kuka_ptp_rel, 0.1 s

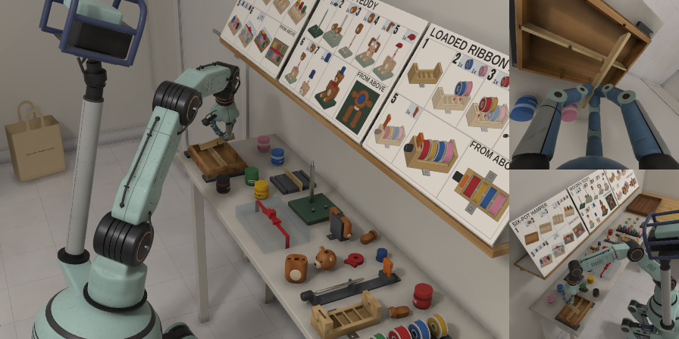R joints -41 24 69 -1 62 -41, 490 416 91, 11 26 -96, 16 95 28, 0, tips 0 -10 146, 5 4 145, -5 4 146. Torso joints 13. Base. Camera -404 -1370 1065, 43 76 -48, 87 -49 0

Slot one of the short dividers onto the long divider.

PTP_REL {A1 0.27, A2 1.03, A3 -1.46, A4 1.40, A5 1.15, A6 -1.71}
GRIP(25.9)
